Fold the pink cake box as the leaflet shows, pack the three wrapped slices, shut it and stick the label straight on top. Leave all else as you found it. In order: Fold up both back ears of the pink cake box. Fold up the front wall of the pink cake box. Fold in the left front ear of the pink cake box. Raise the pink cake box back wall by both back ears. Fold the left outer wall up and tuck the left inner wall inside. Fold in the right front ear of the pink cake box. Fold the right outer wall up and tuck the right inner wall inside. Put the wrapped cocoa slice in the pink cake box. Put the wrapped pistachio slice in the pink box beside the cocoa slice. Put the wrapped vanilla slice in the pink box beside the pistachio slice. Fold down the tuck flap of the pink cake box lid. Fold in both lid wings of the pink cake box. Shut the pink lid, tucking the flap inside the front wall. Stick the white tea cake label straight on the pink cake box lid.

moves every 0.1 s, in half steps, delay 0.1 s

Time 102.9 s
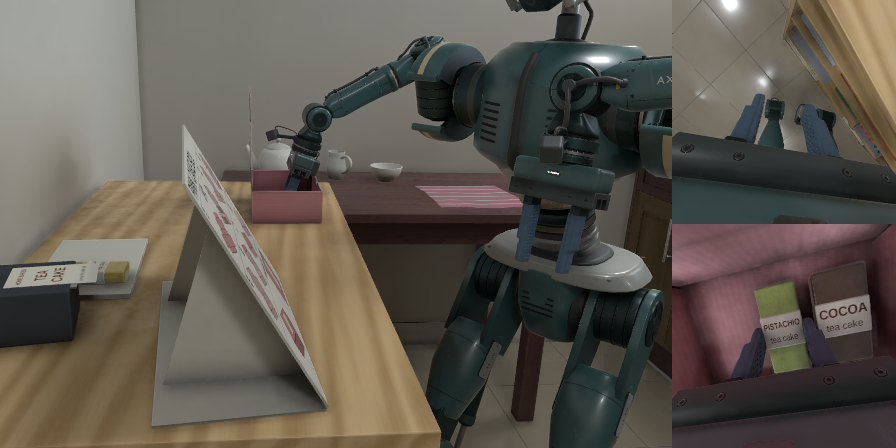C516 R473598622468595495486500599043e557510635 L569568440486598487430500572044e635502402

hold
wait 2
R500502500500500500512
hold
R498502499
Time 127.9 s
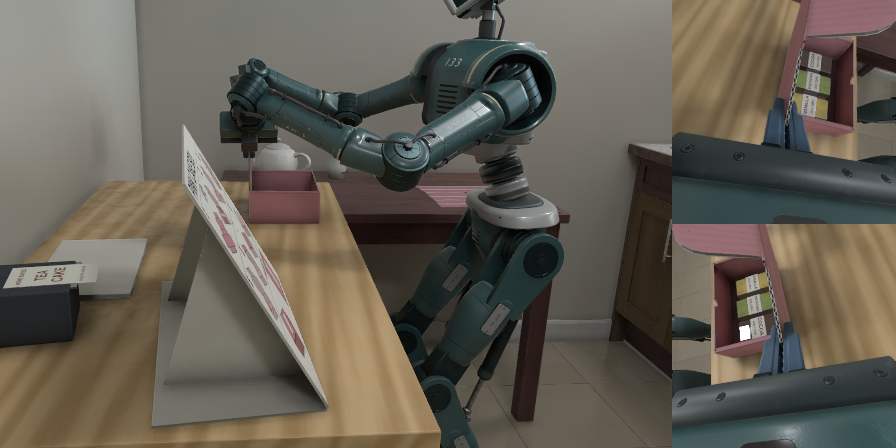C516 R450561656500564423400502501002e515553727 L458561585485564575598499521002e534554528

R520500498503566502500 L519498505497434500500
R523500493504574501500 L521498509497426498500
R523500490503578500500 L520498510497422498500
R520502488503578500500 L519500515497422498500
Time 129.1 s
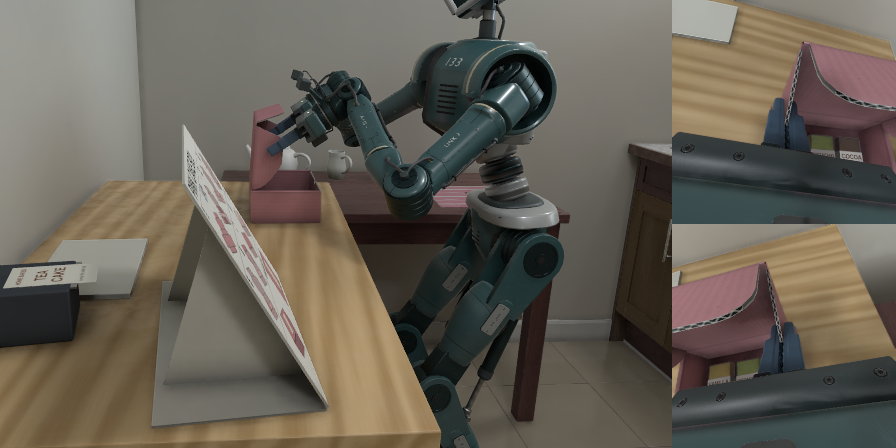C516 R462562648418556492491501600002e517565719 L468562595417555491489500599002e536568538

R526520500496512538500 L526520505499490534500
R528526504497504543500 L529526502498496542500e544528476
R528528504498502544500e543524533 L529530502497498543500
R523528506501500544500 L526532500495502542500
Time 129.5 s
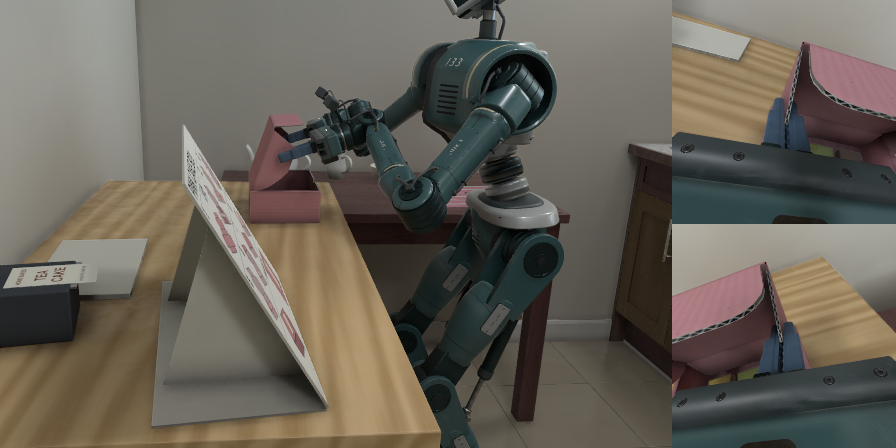C516 R468567648403526496498506600002e526573722 L474566596404525484482497598002e545575536

R519528505502498542500 L523532500495504539500
R513526505506496535500 L518530499493506532500
R511522506508494529500 L514526498492508524500
R505512504508496516500 L508518499494506511500
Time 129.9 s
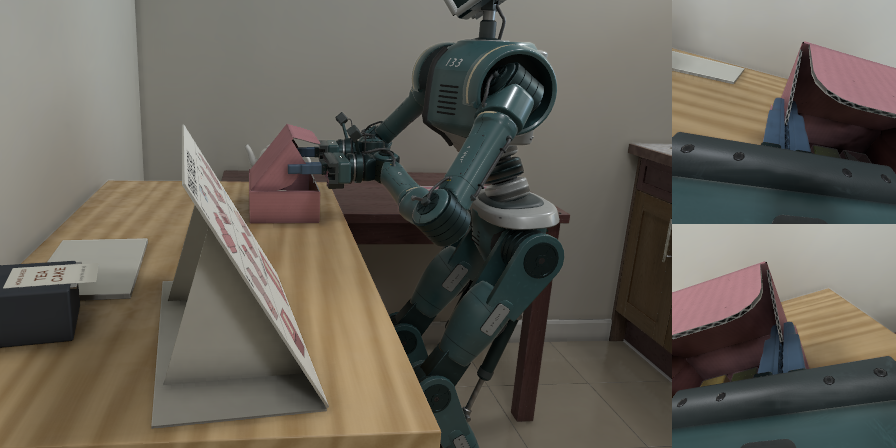C516 R472572648400498492491503600002e534575728 L478571596401497488488498599002e553578531

L503510500499504502500
hold
L500506500
L500500500500500500500
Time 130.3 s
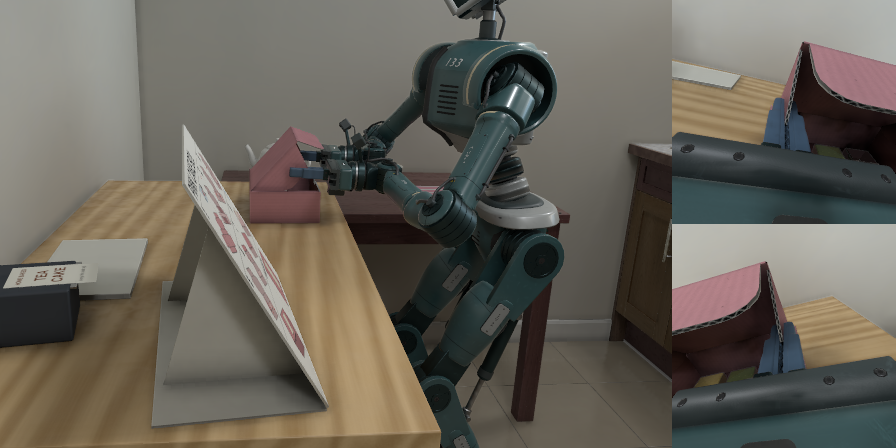C516 R473572649401496490490502600002e535575729 L478572596401495489489499599002e554578530

hold
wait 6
L500500500500500500520
hold
hold
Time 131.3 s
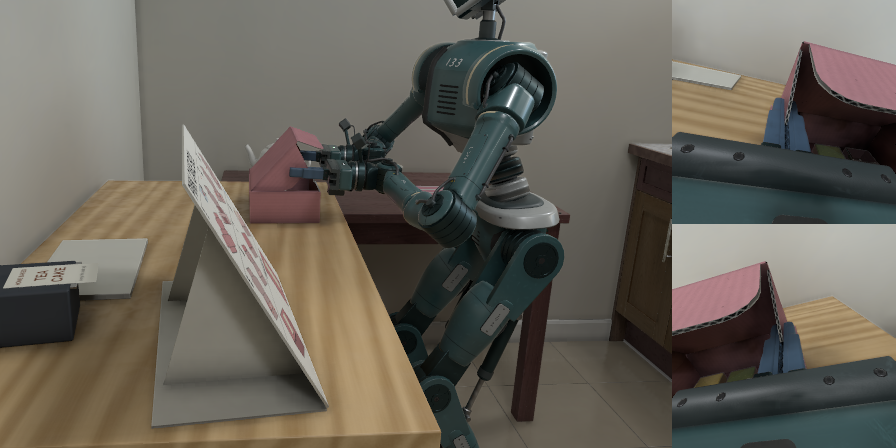C516 R473573649401496491491502600002e534575729 L478572596401495489489499599007e554578530

hold
R500500500
L507502501501500498500
L522504502501500496500
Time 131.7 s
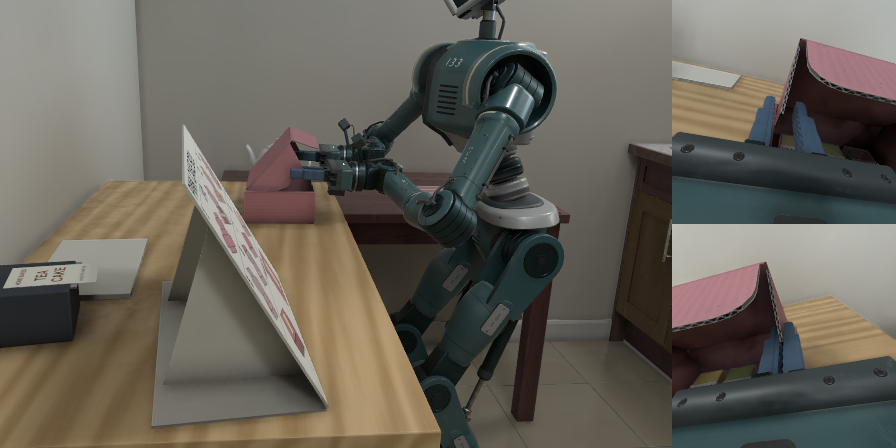C516 R472573649400497492492501600002e534575728 L479572596401495489489499599022e554578530

L545506504
L565504508
L555500485483498486500e518496484
L523494447455494467523e499466459
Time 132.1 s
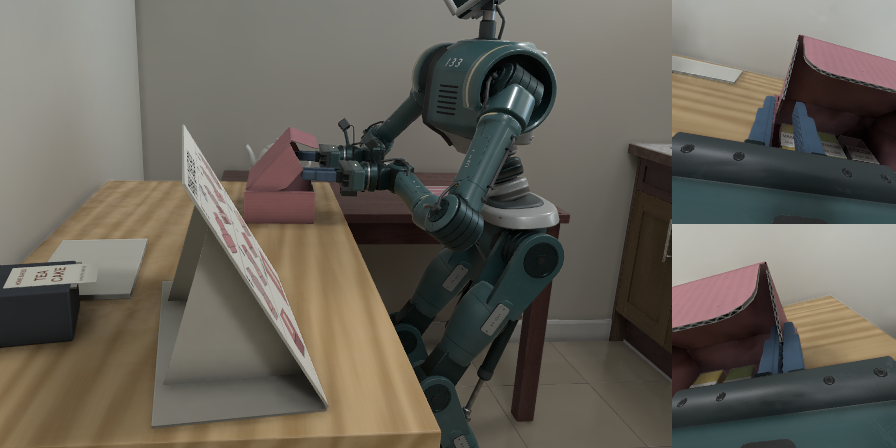C516 R472573649400497492491501600002e534575728 L487573597401497489489499599022e558581530

L483488434443496450500e479452458
L457482451448504439500
L444474471456510436500
L440470479460512434500
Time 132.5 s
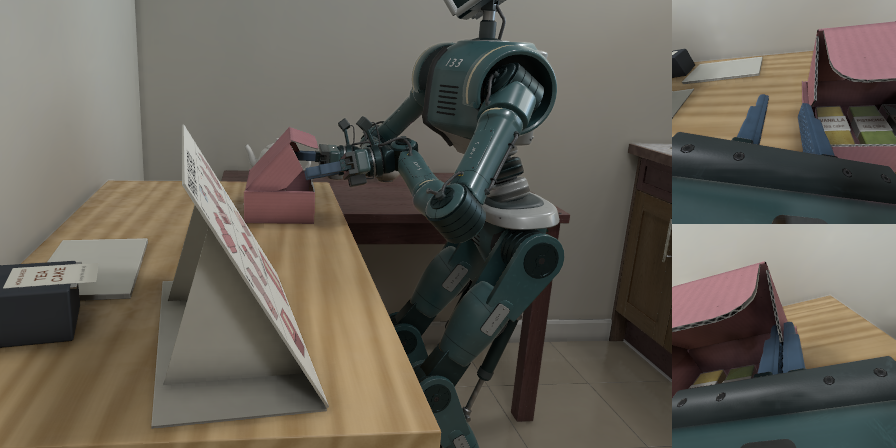C516 R472573649400497492492501600002e534575728 L486571586404524485494536593041e555572523

L444470484463514433530
L459464494467526431500
L479456507473538428500
L500448520480548428500e437404519
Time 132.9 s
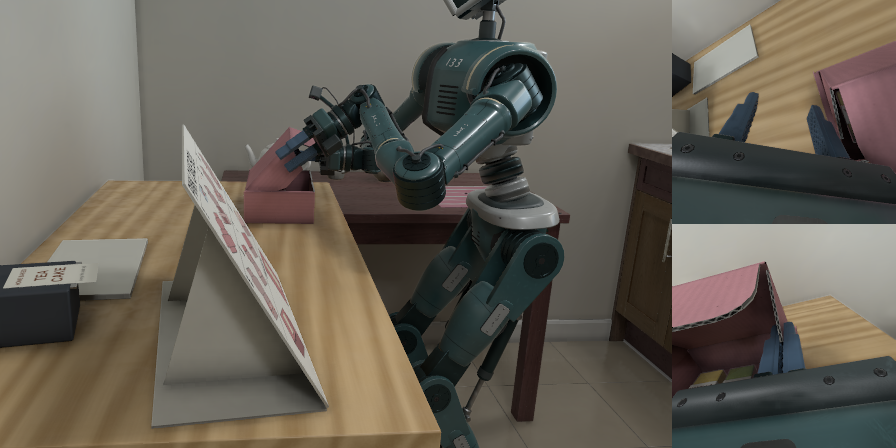C516 R472573649400497492492501600002e534575728 L475564582424562483528556578063e538558526

L514446531487554429500e447378509
L522446537491554430500e457366510
L524450544493552431510e460376532
Re503496500 L524468567498548435500e459398559
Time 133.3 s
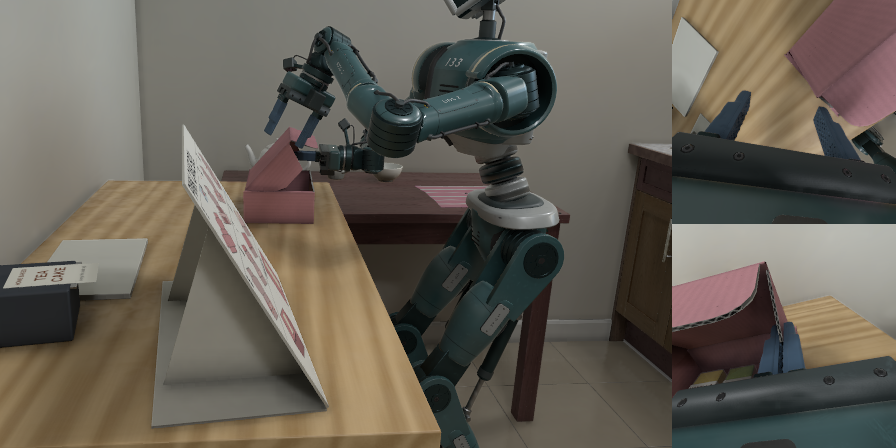C516 R472573649400497492492501600002e534576728 L476553587461592495577536552075e526534529

L521490593504544437500e458422584
L518510608508538441500e458442602
L515522608509532446494e465458610
L509552586505520464500e478484584
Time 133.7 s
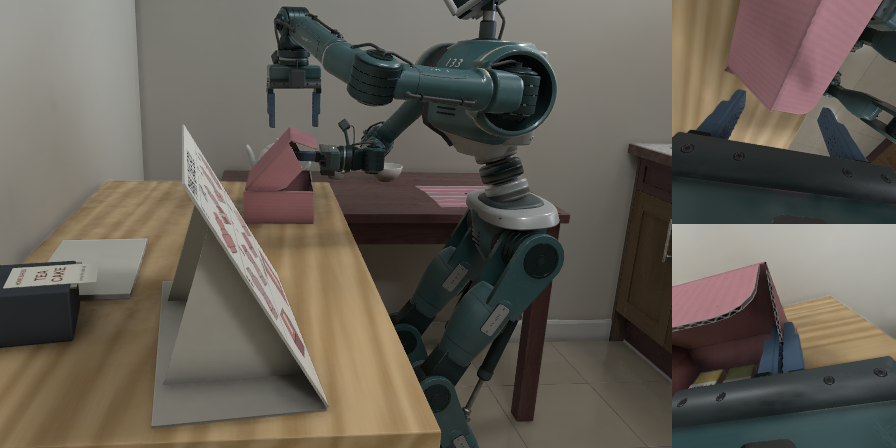C516 R472573649400497492492501600002e534576728 L480549605507600502597493523085e517516546

L503574558502508484500e485512555
L499556527501502496500
L498522509
L500516503
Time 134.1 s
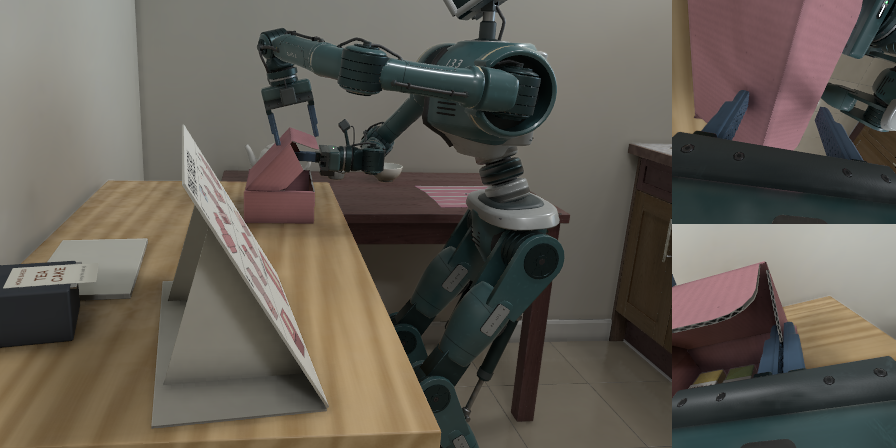C516 R472573649400496492492501600002e534576728 L481559618524597502596476513079e514515559

hold
hold
hold
L491514493502506497495
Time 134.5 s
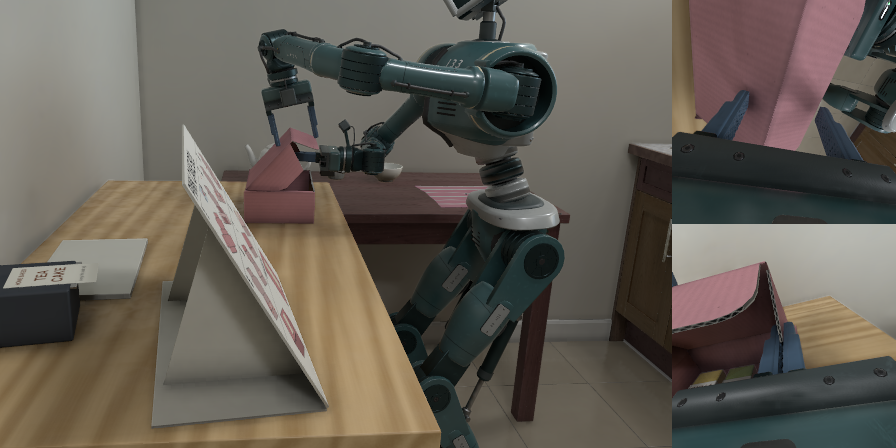C516 R472573649400496492492501600002e534576728 L481560618523597502596477513079e514515559

R500496497500498500520 L480516487502510497500
L484516488502508497500
R500498500500500500500 L495506494
R500500500
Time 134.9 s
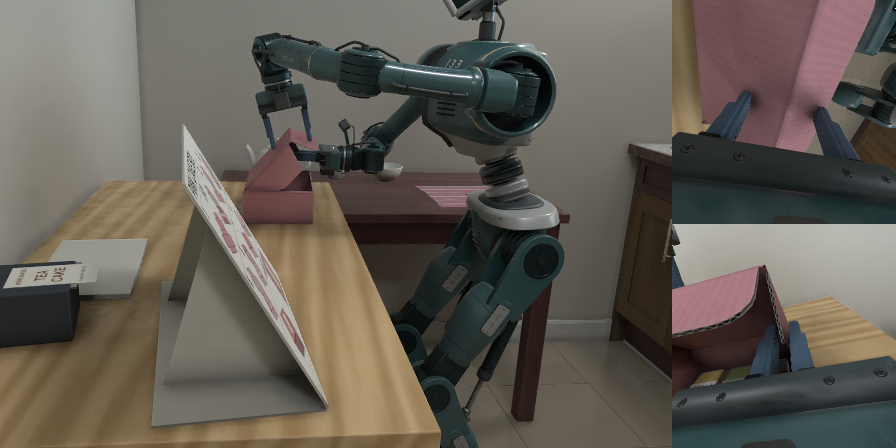C516 R472573649400496491491501600018e534576728 L478561617524597502597476508073e513516560

R502500501
R512502501
R529502502
R554502502e519506505
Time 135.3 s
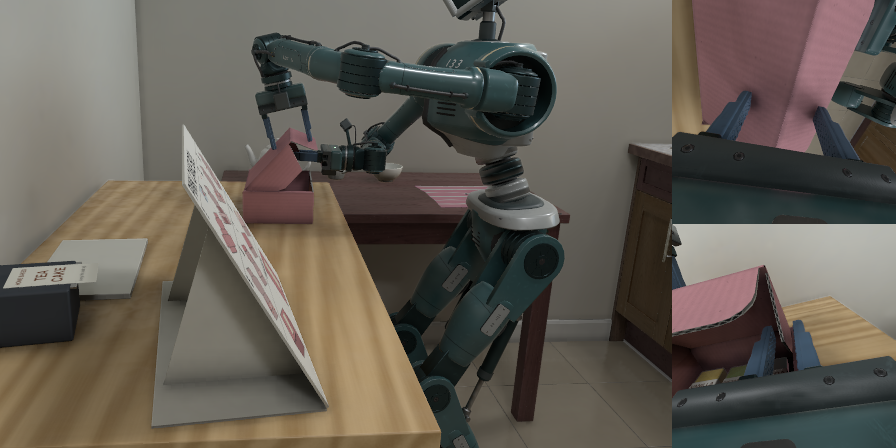C516 R475572649400496492492501600022e536577729 L478561617524597502597476508073e513516560

R565504510505500497500e525502514 L500504497500498503500
R527498547531502486500e513466545 L501514498498498519500
R476494580556502477500e499426573 L501522498496500538491
R441492586554500483500e497410576 L501526498496500550500
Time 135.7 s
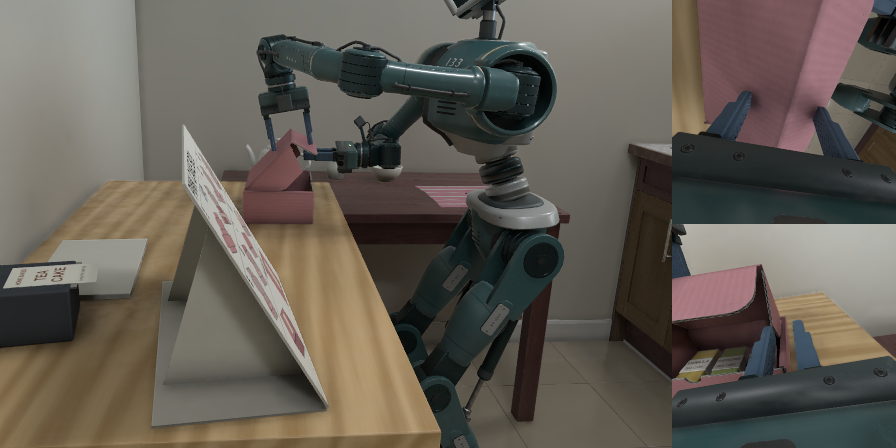C516 R480572658401507492491481598022e538569738 L479564617511599501599489508070e514516555

R437494570536498495500e504424559 L501526498496500558481
R458496541518498499500 L501528498496500558500
L503526500496500550500
L502518501497500530497
